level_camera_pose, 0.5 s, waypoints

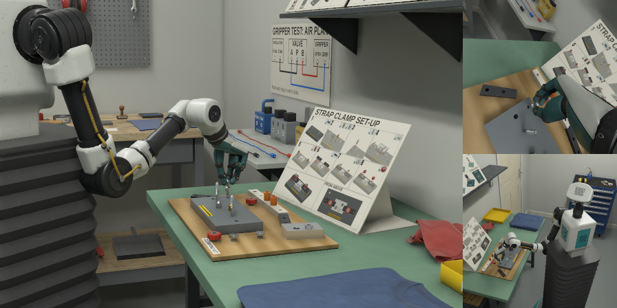R -8 392 1636, 0 100 0, 68 0 74, 6, tips 15 35 124, 24 56 126, 6 56 125, -10 42 56, -22 42 51. Base. Camera 481, 0 19 98, 100 0 0
R498598659500600500568500574006t500500500i500500500m500500500r500500500l500500500 B500500500

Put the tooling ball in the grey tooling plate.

R498600660500600500568500574000t501507498i499495499m500498499r500500501
